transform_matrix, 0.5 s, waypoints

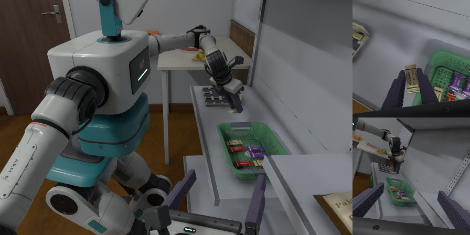R 399 -338 251, 30 95 -7, 92 -27 27, 128. L 470 229 123, 38 34 -86, 68 -73 1, 27. Base. Camera 364 -694 589, -14 86 -50, 99 16 -1
right matrix: -0.239 0.923 0.301 0.399 0.146 -0.273 0.951 -0.338 0.960 0.272 -0.069 0.251; gripper: 0.128
left matrix: 0.626 0.679 0.385 0.470 0.585 -0.734 0.344 0.229 0.516 0.010 -0.857 0.123; gripper: 0.027
base: 0.000 0.000 0.000

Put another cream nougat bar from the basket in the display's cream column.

right matrix: -0.238 0.922 0.304 0.399 0.147 -0.275 0.950 -0.338 0.960 0.271 -0.070 0.250
left matrix: 0.184 0.977 0.110 0.453 0.838 -0.215 0.502 0.409 0.514 0.000 -0.858 0.113; gripper: 0.022
